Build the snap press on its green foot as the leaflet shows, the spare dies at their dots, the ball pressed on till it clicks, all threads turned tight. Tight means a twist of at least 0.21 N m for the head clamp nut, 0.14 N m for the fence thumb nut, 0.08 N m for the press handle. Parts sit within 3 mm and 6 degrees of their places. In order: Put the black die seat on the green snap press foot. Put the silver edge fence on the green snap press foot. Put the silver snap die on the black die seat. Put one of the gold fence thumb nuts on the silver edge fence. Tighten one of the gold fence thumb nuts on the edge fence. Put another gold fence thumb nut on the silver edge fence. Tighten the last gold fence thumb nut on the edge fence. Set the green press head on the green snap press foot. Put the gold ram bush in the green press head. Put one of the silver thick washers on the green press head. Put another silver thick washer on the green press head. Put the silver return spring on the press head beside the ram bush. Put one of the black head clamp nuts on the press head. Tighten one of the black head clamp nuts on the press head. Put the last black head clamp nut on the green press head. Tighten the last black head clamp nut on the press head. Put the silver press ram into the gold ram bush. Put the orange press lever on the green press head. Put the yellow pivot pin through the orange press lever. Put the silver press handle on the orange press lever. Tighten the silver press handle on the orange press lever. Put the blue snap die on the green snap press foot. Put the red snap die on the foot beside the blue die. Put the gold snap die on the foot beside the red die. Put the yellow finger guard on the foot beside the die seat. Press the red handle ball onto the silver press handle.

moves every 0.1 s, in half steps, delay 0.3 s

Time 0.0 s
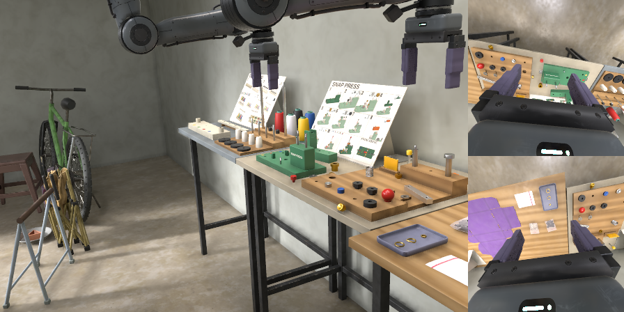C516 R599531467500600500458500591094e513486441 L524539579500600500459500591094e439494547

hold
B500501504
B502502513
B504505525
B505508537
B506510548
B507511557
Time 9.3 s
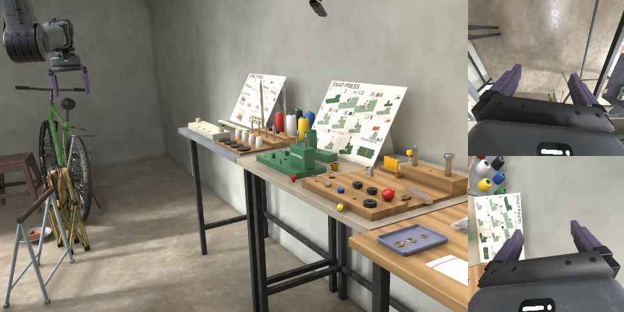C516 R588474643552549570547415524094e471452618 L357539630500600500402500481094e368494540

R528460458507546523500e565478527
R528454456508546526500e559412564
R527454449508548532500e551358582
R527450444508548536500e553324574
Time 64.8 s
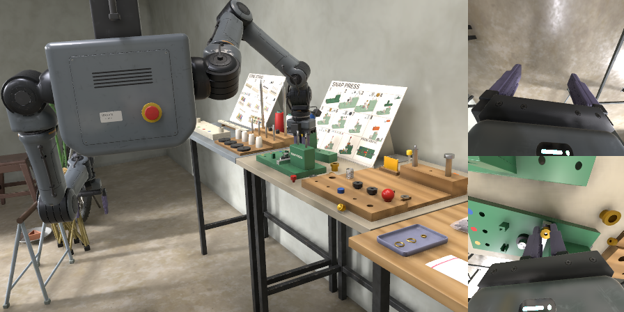C516 R557608631500600500563500422020e506484619 L357653629500600500402500481094e368608540

R505500498500600500500
R505500498499600497500
R505500498499600497500e533482475
R505500498500600500500
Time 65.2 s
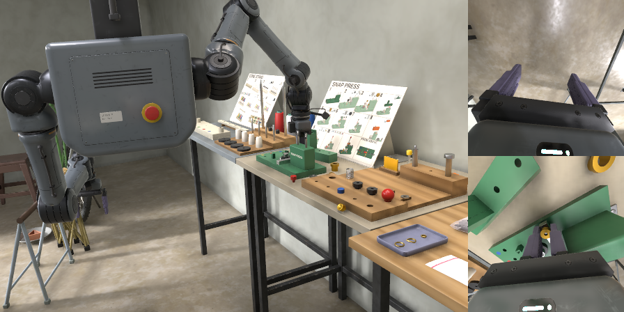C516 R557608631500600500490500400020e512479615 L357653630500600500402500481094e368608540

R506500496500600500500
R506500496501600498500
R506500496501602498500
R506500496498598499500
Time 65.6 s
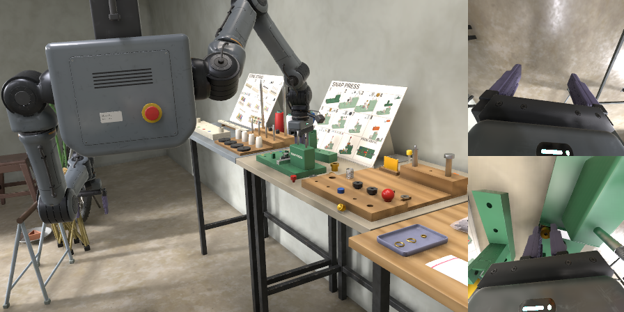C516 R557608631500600500423500436020e519475609 L357653630500600500402500481094e368608540

R506500496498580499500
R504500495501560498510
R504500495500534500509
hold
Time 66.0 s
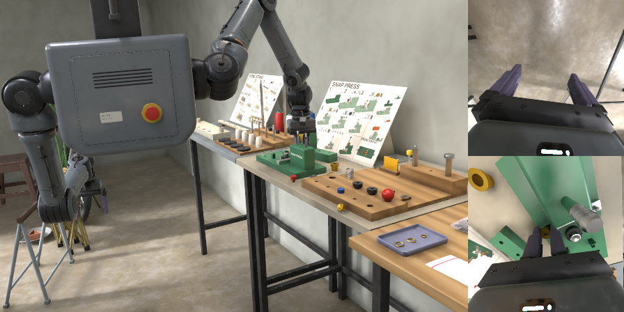C516 R558608631500600500400500505020e526473605 L357653630500600500402500481094e368608540

hold
hold
hold
R499500502500496500500
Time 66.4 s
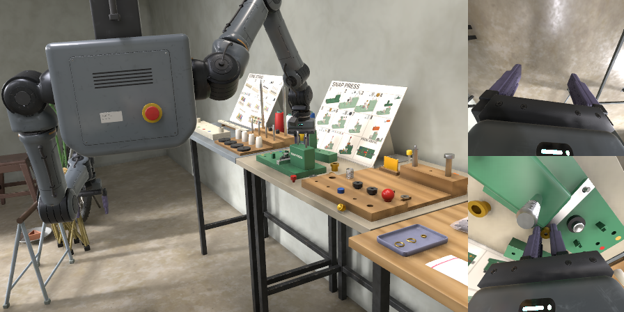C516 R558608631500600500403500526022e527473603 L357653630500600500402500481094e368608540

R499494502500476500500
R500488500500452500500
R500488500500426500500
R500490500500408500500e471500516
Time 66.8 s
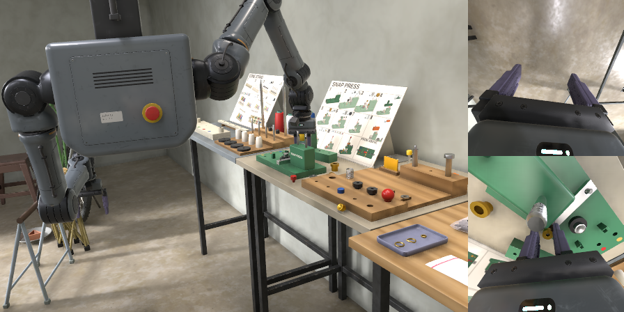C516 R558608631500600500403500522029e526473604 L357653629500600500402500481094e368608540

R500494500500402500500e470504517
R500498500500400500500
R500500500500400500500
R499500502500400500500
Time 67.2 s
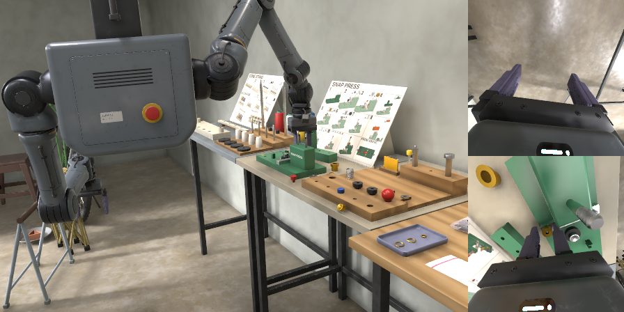C516 R558606631500600500407500463029e520473607 L357653629500600500402500481094e368608540

R500500500500400500500
R501500498500400500500e476516520
R500500500500400500500
R500500500500400500500
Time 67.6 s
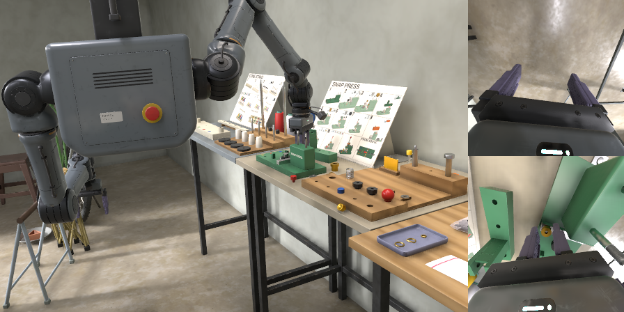C516 R558606631500600500460500409029e512476613 L357653629500600500402500481094e368608540

R500500500500400500500
R499500502500400500500e477520516
R500500500500400500500
R500500500500400500500
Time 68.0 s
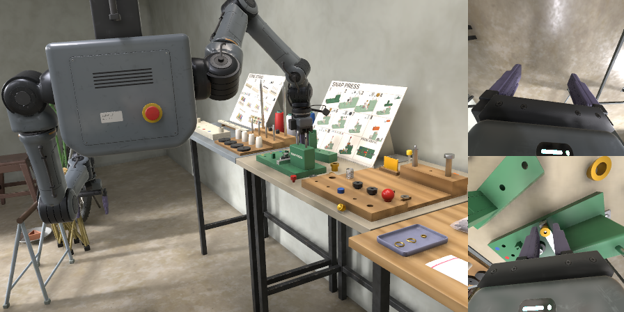C516 R558605631500600500536500407029e506481618 L357653629500600500402500481094e368608540

R502500501500400500500
R502500501500400500500e485524515
R500500500499400502500
R500500500498400499500
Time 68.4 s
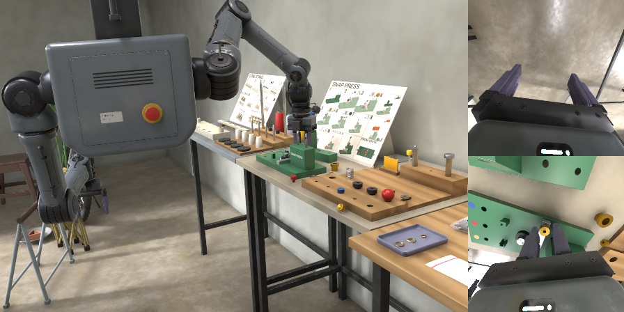C516 R558605631501600500591500458029e501486622 L357653629500600500402500481094e368608540

R500500500500400500500
R498500499499400502500e489524510
R501500498500400500500
R500500500500400500500
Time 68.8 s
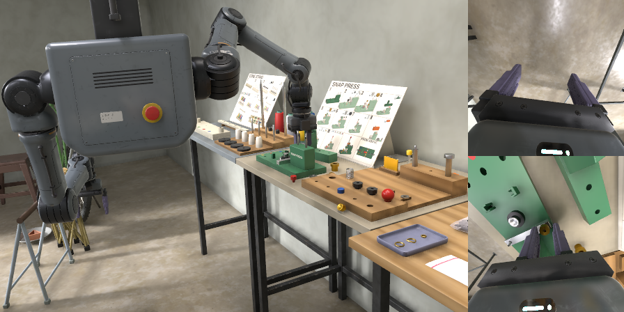C516 R558605631501600500594499534029e497493625 L357653629500600500402500481094e368608540

R500500500500402500500
R500500500500402500500e490524509
R500500500500400500500
R502500501499400502500
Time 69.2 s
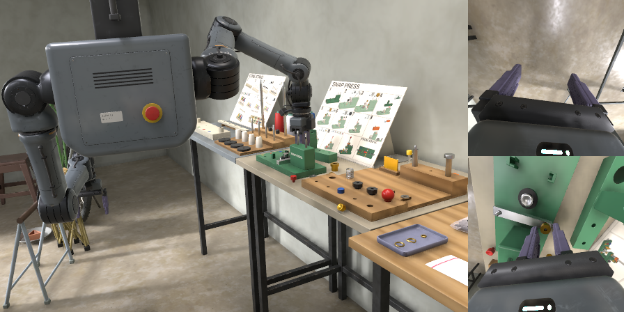C516 R558605631501600500543500590029e493499627 L357653629500600500402500481094e368608540

R500506500497400501500e492530508
R500510500500402500500
R498512499500418500500
R500512500500440500471
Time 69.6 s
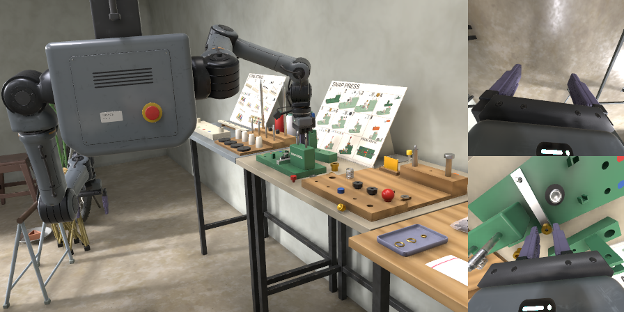C516 R558605631500600500468500595029e491505629 L357653629500600500402500481094e368608540

R500508500500468500500
hold
hold
hold
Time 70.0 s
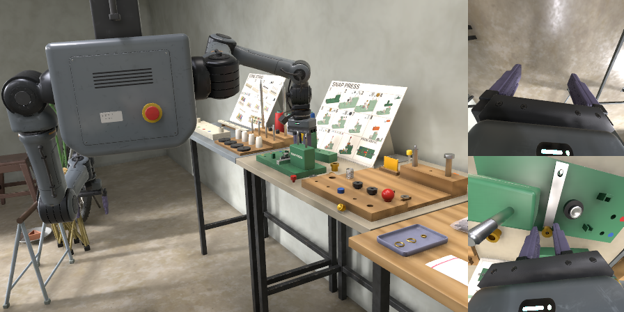C516 R558608631500600500423500564029e490511630 L357653629500600500402500481094e368608540

hold
hold
hold
hold
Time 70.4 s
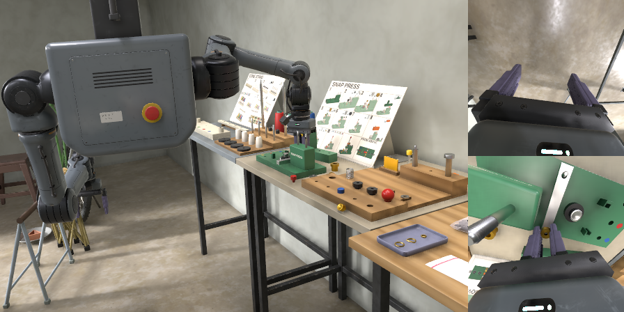C516 R558608631500600500422500563018e490510630 L356653630500600500402500481094e368608540

R503500497500524500500e505486498
R503500497500552500500
R503500497500576500500
R503500497500592500500
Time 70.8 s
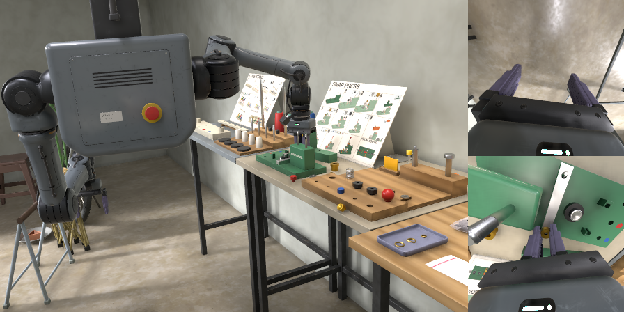C516 R558608631500600500427500568018e490509630 L357653630500600500402500481094e368608540

R503500497500600500500e514470493
R503500497500602500500
R503500497500602500500
R503500497500602500500e516468489
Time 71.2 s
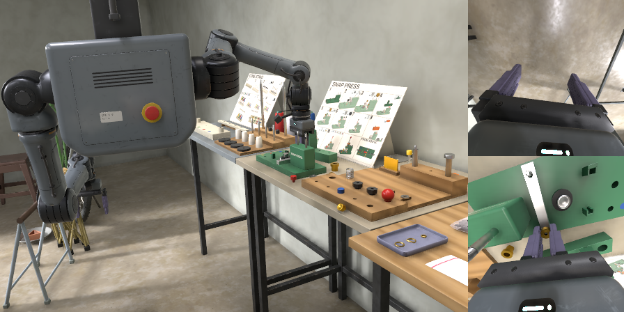C516 R558608631500600500483500599018e492504629 L357653630500600500402500481094e368608540

R505500498500602500500
R505500498500602500500
R505500498499602497500e518470488
R505500498499602497500
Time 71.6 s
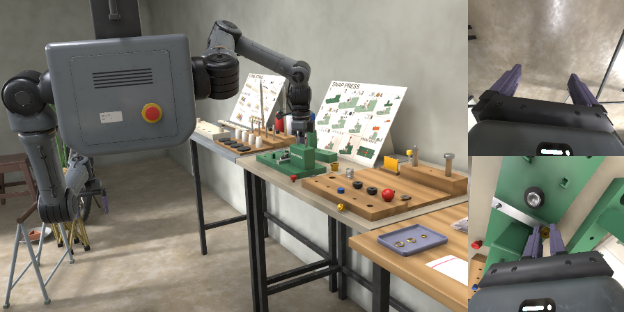C516 R558608631500600500558500582018e496498627 L357653629500600500402500481094e368609540

R505500498500602500500
R505500498500602500500
R505500498499600497500e523472484
R505500498499600497500
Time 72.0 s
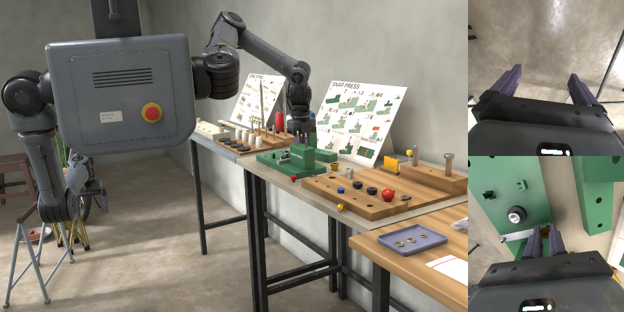C516 R558608631500600500598500517018e500491624 L357653630500600500402500481094e368608540

R505500498501602498500
R505500498501602498500
R507500499499602497500
R507500499498602499500e529474478
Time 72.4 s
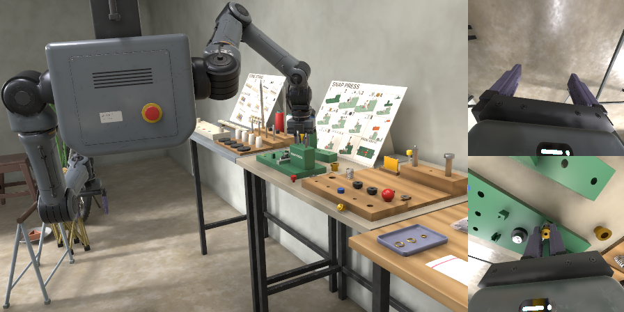C516 R557608631500600500583500444018e504485621 L357653630500600500402500481094e368608540

R508500497500602500500
R508500497501602498500
R508500497499602497500
R508500497499600497500
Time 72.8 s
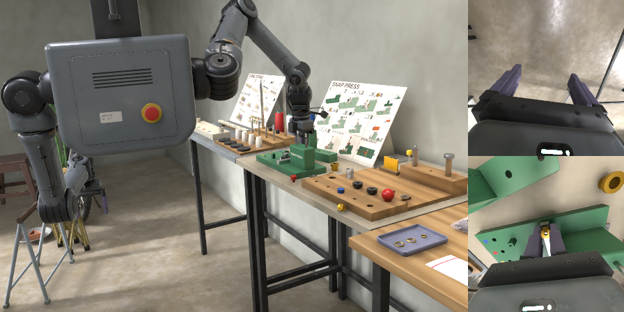C516 R557608631499600500519500402018e510480616 L356653630500600500402500481094e368608540

R508500497499600497500e533482475
R506500496498602499500
R506500496498602499500
R506500496498602499500
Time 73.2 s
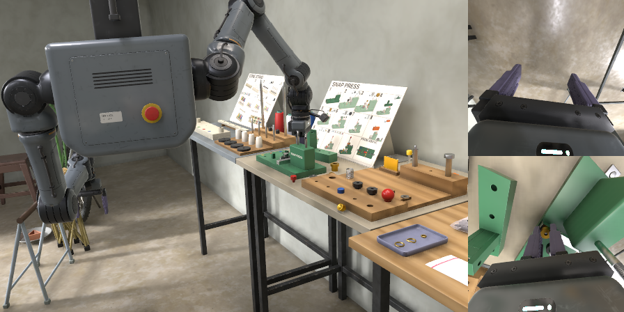C516 R557608631500600500445500416018e517476611 L356653630500600500402500481094e368608540

R506500496498602499500
R506500496498598499500
R506500496500582500500
R506500496500562500511
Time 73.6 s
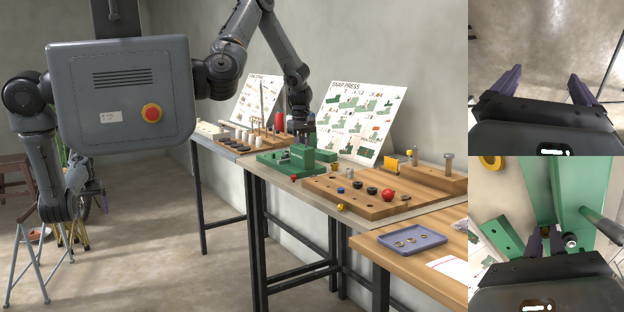C516 R558608631500600500402500479018e524474606 L357653630500600500402500481094e368608540

R506500496498534499500
R506500496498512499500
hold
hold
